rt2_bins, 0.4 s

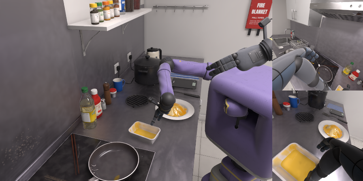R 478 -277 108, 43 -9 -90, -73 -61 -30, 83, tips 17 -11 104, 26 92 107, 7 92 107. L 459 75 553, 15 -77 -62, -97 -22 4, 83, tips 17 11 104, 26 -92 107, 7 -92 107. Camera 961 486 784, -38 -79 -47, -90 44 -2

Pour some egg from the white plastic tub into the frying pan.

0 125 113 117 77 107 108 0 128 128 128 128 128 128 128 128 128 128 128 128 128 128 128 0 128 128 128 128 128 128 128 128 128
